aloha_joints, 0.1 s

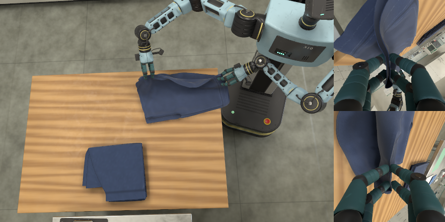R joints 116 127 -117 85 -66 65 98, 299 -623 933, 61 25 -75, 61 46 65, 0, tips 18 -7 131, 19 8 133, -19 10 132, -19 -6 132. L joints 52 -12 -120 102 -13 -67 -45, 200 -262 878, 44 -75 -49, 81 10 57, 0, tips 19 6 131, 19 -8 133, -19 -9 132, -19 5 133. Torso joints 734. Base. Camera 875 -275 2420, -27 -13 -95, -29 95 -5
[0.902, -0.211, -2.092, 1.784, -0.221, -1.165, -0.780, 0.00, 0.019, 0.006, 0.131, 0.019, -0.008, 0.133, -0.019, -0.009, 0.132, -0.019, 0.005, 0.133, 2.029, 2.223, -2.048, 1.477, -1.154, 1.140, 1.702, 0.00, 0.018, -0.007, 0.131, 0.019, 0.008, 0.133, -0.019, 0.010, 0.132, -0.019, -0.006, 0.132, 0.734, 0.000, 0.000, 0.000]

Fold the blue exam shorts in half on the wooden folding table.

[0.892, -0.225, -2.096, 1.761, -0.198, -1.161, -0.962, 0.00, 0.019, -0.024, 0.110, 0.019, 0.037, 0.095, -0.019, 0.034, 0.097, -0.019, -0.038, 0.095, 2.100, 2.256, -2.123, 1.391, -1.112, 1.133, 1.554, 0.00, 0.018, 0.011, 0.122, 0.019, -0.023, 0.115, -0.019, -0.019, 0.115, -0.019, 0.023, 0.115, 0.734, 0.000, 0.000, 0.000]
